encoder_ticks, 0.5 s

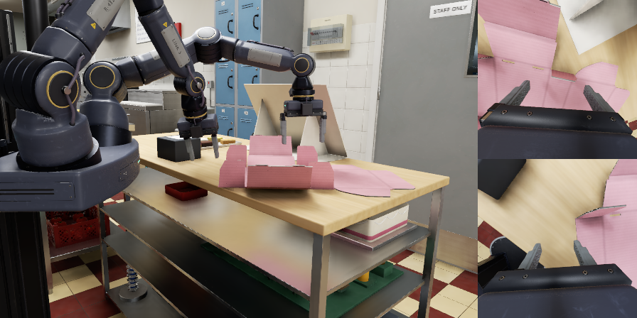R joints -62 57 -17 105 14 18 134, 354 161 892, 16 26 -95, 98 -13 13, 65. L joints 7 64 28 49 -47 76 -66, 660 181 936, 4 0 -100, 100 5 4, 109. Torso joints 549. Base. Camera 400 -917 1103, 5 98 -20, 100 -5 1
1345,2693,1850,3243,2210,2250,3569,65,2127,2779,2370,2604,1508,2909,1292,109,549,0,0,2048

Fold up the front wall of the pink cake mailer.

1305,2756,1823,3143,2215,2321,3607,65,2140,2829,2359,2600,1493,2859,1289,109,549,0,0,2048
